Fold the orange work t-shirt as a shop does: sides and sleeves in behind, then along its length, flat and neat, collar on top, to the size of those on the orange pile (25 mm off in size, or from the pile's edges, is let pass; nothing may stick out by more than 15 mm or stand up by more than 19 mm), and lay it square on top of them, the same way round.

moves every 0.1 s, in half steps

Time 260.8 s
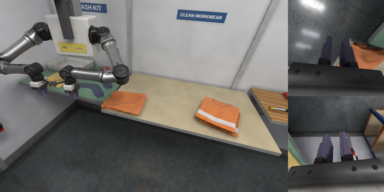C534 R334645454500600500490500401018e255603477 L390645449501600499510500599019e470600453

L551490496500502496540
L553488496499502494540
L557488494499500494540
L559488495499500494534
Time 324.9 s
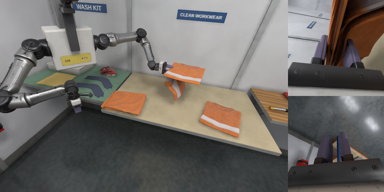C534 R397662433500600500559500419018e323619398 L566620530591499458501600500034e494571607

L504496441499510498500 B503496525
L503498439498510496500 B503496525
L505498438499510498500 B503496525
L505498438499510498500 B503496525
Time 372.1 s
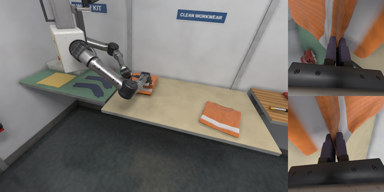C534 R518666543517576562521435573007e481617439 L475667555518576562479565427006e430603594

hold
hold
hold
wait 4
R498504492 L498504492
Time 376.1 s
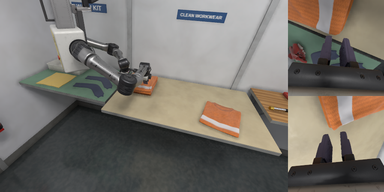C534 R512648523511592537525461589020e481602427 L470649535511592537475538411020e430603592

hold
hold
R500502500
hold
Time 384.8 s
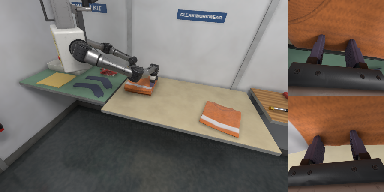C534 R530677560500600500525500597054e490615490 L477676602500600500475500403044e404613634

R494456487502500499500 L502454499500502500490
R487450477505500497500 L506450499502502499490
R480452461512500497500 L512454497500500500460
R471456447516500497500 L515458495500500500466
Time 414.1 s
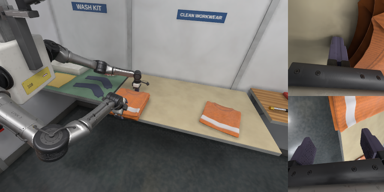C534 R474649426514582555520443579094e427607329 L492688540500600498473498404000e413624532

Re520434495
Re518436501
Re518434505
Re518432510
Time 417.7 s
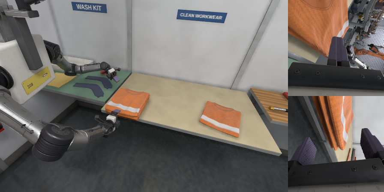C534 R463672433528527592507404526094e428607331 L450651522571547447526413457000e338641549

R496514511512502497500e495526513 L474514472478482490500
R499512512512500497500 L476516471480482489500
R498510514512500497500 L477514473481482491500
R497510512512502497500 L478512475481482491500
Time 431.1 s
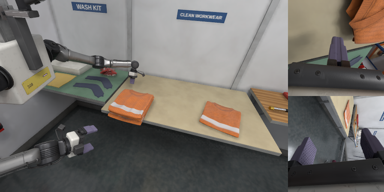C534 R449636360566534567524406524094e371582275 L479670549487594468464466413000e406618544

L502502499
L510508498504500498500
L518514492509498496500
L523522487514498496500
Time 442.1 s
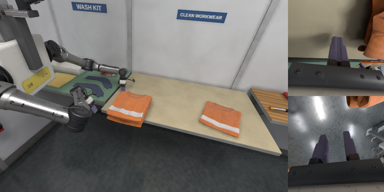C534 R419673443549586488584450481027e428621374 L461684537499596471499471404000e380629553

R506524541 L560498525504514500500
R506522541500504500500 L560498525506514499500
R507522539 L561500507505514497500
R510522535502504499500 L561504490505514497500
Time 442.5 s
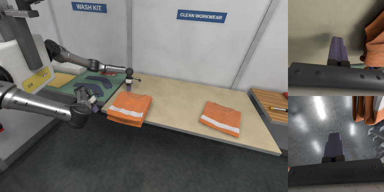C534 R421677451549586487584450479000e425624382 L472684541497596474490474404000e395628546

R521524521 L560508481506514499500
R530526508500502500500 L557508480506512499500
R534524502 L554506479505512497500
R529520502 L549506482505510497500
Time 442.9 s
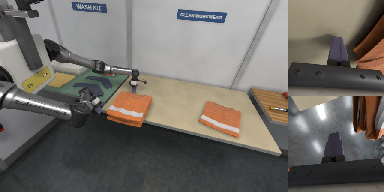C534 R426683455549586486583449477000e424625385 L485686538495597478480477405000e409625535

R527518501501502502500 L541508479504508498500
R525518502 L532508474502508499500
R522516501 L528508474
R520514500 L523506478500504500500
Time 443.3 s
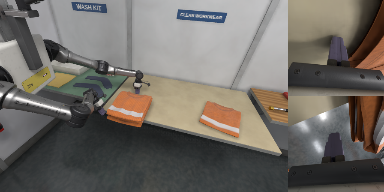C534 R432687456548587485583450476000e423626385 L494687532495598480473479406000e419621525

R519508498 L511504480
R520502495 L500502480
R518500496 L493502485
R514500496 L493500490
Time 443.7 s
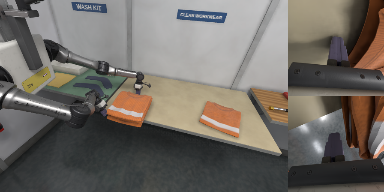C534 R436688455548587486583450476000e424625384 L495688528494598480472479406000e420622523

R511498491499498498500 L495500494500496500500
R510498484499494498500 L491498495500494500500
R511500480500492500500 L489500494500492500500
R512502474501490502500 L487502495500490500500
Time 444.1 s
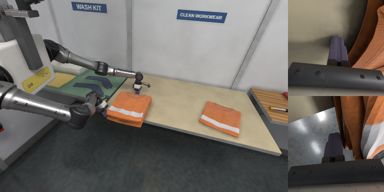C534 R439688452549586487584450479000e425624380 L493688527495598480476479405000e416625526

R519500469500486500500 L482502495500486500500
R524500465500484500500 L481500491500484500500
R527500463500484500500 L478500490500484500500
R529500462500482500500 L478500490498482501500
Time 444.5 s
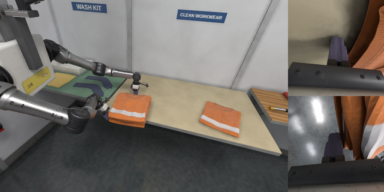C534 R444688445550587493586450489000e428621371 L489688525497598480487480403000e410629531

R531500462500482500500 L478500490498482501500
R532500463500482500500 L480500489500482500500
R532500465500482500500 L479502488500482500500
R533500467500482500500 L478500486500482500500e472510520
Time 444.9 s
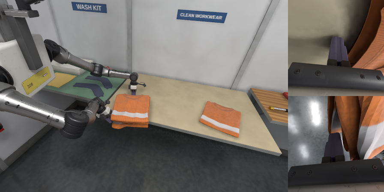C534 R450688437550587500587450501000e430617361 L484688523500598479501479402000e403632534

R535500466500482500500 L479500488500482500500
R536500468500482500500 L481500487500482500500
R535500471500482500500 L483500486498482501500
R534500473500484500500 L483500486498484501500
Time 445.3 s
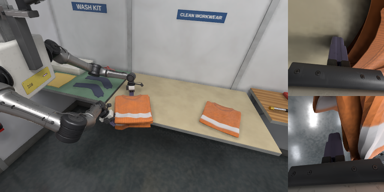C534 R458688430549587507586450513000e432613353 L480688520503598479514479403000e398634537

R530498480500488500500 L486500489500488500500
R522500486500490500500 L491500491500490500500
R516500491500492500500 L495500494500492500500
R512500492 L495500494
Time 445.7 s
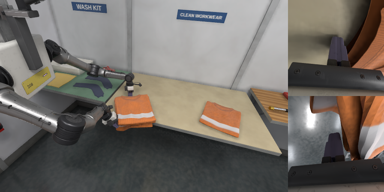C534 R463688427549587511584450520000e432611349 L477688518504598480522479405000e395636538

R506500495500498500500 L497502497500498500500
R502500499
L500500500
hold
R497500499
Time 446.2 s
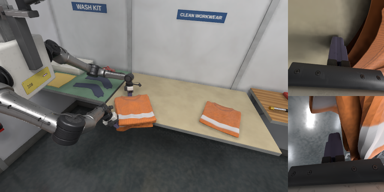C534 R464688426549587512584450521000e432611349 L477688518505598480523479405000e394636538

R484500494500496500500e500494491 L503500503
R466500487500494500500e498494481 L503500505500502500500
R454498481500492500500 L503500507502504499500
R453498480500490500500 L504500509
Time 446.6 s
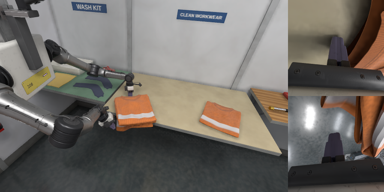C534 R456688423548586514583450525000e431610345 L478688519505598480521480404000e395636538

R471500480500486500500 L504498509503502501500
R494500478500482500500 L504498509501504502500
R508498474500478500500 L509498509500504500500
R510498473500474500500 L511498506502502499500
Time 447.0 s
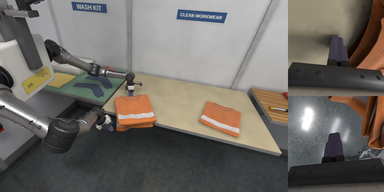C534 R455687418546586521578450537000e431608338 L479688521504598481519481404000e396635538

R512498473501472502500 L512500503502502499500
R512498473501470502500 L513502500502504499500
R514498469500470500500 L516500501503504501500
R514498467500470500500 L516498501
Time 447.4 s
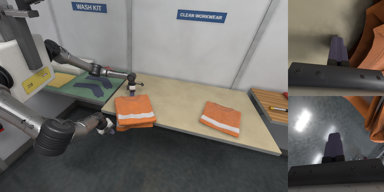C534 R458687412539587531568450553000e430601332 L482688521503598482517482403000e399634537

R518498472500468500500e508456488 L515500504502504499500
R523500478500468500500e512456503 L515500504502504499500
R533500489500468500500e515458513 L517500503503504501500
R540498497500466500500e517464527 L517498503
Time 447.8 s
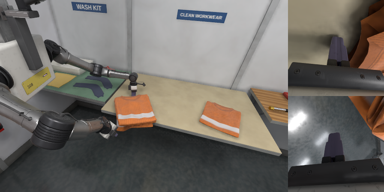C534 R463687408531586540553450568000e432592331 L486688522502599484514483402000e403633534

R543500498498466501500e522456543 L516498501500504500500
R541500499498468501500e527444564 L515500504502504499500
R529500500499474503500e524450566 L512502503
R524496500500484500500e515470546 L509500500
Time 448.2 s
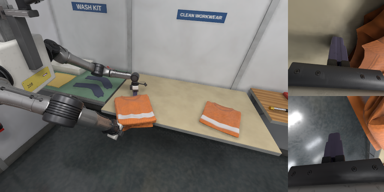C534 R471687408521587545537451578000e437582343 L489687523502599484512484402000e406631532

R524500500500488496500e502502510 L504500500500502500500e501506497
R521502497499488498500e491534471 L504500500e509494496
R523500498501482502500e478560446 L510498502503502501500
R532500498501474502500 L514500502503502501500
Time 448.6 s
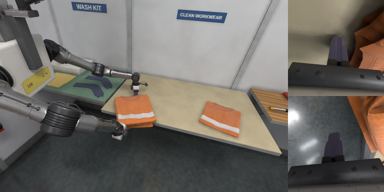C534 R477687408516587547528450582000e436588339 L491687523502599485511485402000e408630531

R539500504500470500500 L513500500500502500500
R542502514502472499500 L512500503500504500500
R542504525502474499500 L512500503
R544506528502476499500 L512500501502502499500
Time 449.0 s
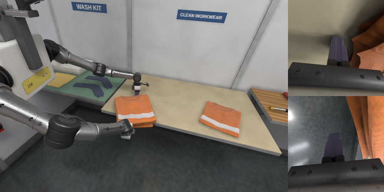C534 R486688411505586550510449586000e433603340 L493688523501599485509485401000e412628528

R541504527504478498500 L510498498502502499500
R537504527504480498500 L506500495
R533504524502482499500 L506500493500502500500
R530504522502484499500 L506500495
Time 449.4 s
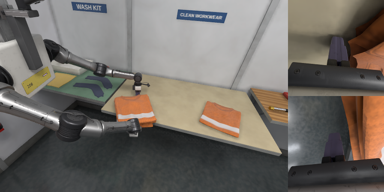C534 R493688416499585553499447585000e433611353 L495688522501599486507486401000e414628527

R520504519502490499500 L505500496500502500500
R507502519500496500500
R499500518
R499500518499500498500
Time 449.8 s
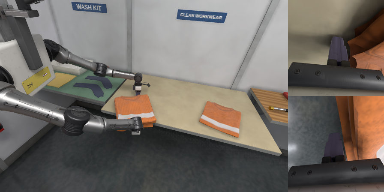C534 R495689421496585553494447585000e432613362 L495687522501599486507486401000e414627526

R499500518
R499500516
R498500521 L500500500
R498500521
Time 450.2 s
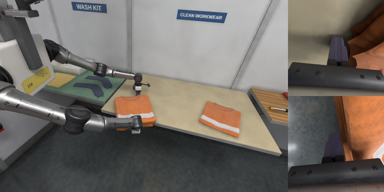C534 R495689424497585552494447585000e432613365 L495687522501599486507486401000e414627526

R498500521
R498500519
R499500516
R499500516
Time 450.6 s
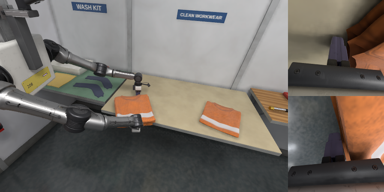C534 R495689426496585552494448585000e432614367 L495688522501599486507486401000e414627526

R499498516
R497498517
hold
R498500514
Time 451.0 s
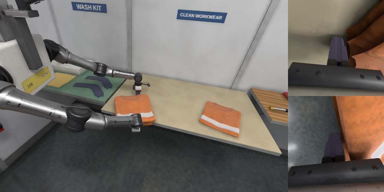C534 R495689426497585552494448585000e432614368 L495687523501599487507487401000e414627526

hold
hold
L500500491
L495502494498500501500
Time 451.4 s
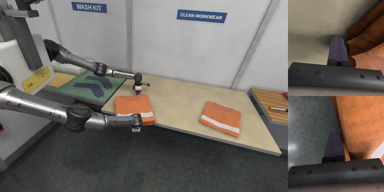C534 R495689426496585552494448585000e432614368 L495687523501599487508487401000e414627526

L489502496498498501500
R499498512503502501500 L484502499498496501500
R499498512503504501500 L481502498497496499500
R500500513 L479502497497496499500
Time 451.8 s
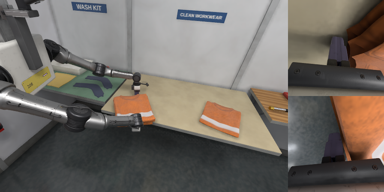C534 R495689427497585552495447585000e432614368 L492688524502599487511487401000e411629529

L477502497498494501500
R497500512500504500500 L474500496498494501500
R498500514 L472500497498494501500
L472500497498494501500
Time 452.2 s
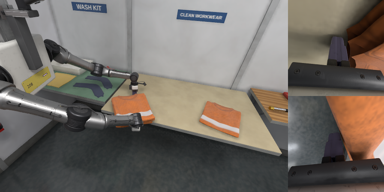C534 R496689428498585552496448585000e432613368 L486688524502599487517487402000e405631534

R498500514503504501500 L472502497498492501500
R498500514 L472500497498492501500
R498500514 L472500495498492501500
R499500516502504499500 L472500495498492501500
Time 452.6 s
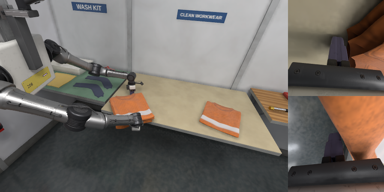C534 R496689429499585552498448585000e432614369 L480688525503599487524487404000e399633538

L473500495497494499500
R498500514 L475500494497494499500
R498500514501504502500 L475502494498492501500
R498500514 L475500494498494501500
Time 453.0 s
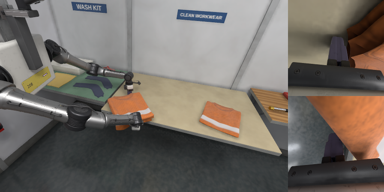C534 R496689430500585552500448585000e432614369 L476688525504599487529487405000e393634541

R498500514 L477500493500494500500
R495500513503502501500 L480500494500494500500
R497500512 L482500495497496499500
R497500512502502499500 L484500494497498499500
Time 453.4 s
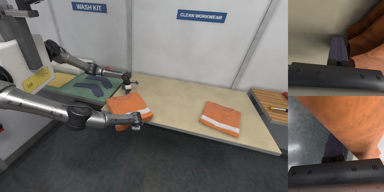C534 R496689430500585553501447585000e432614370 L471688525505599488533487407000e388635543

R497500512 L487502495498498501500
L492500493498498501500
hold
hold
